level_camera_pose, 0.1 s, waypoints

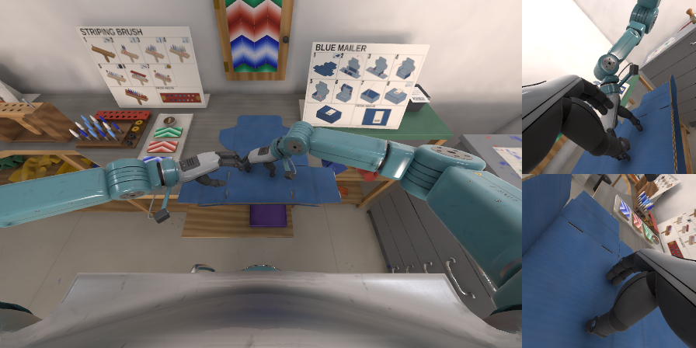R -4 523 346, 1 100 5, -95 -1 30, 72, tips 14 3 124, 21 90 125, 4 90 125. L -84 404 257, 51 83 25, -73 56 -39, 54, tips 15 -12 124, 21 -81 125, 4 -81 126. Base. Head 0 57. Camera 540, 0 84 54, 100 0 0
R499631336501600505405499530072t500500500i500500500m500500500 L479601314551583525427556461054t500500500i500500500m500500500 B500500500 E500500

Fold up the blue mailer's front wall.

R499629336499600505405498530070t502501500i500498500m500499500 L476600317551583524427556460055 E504496
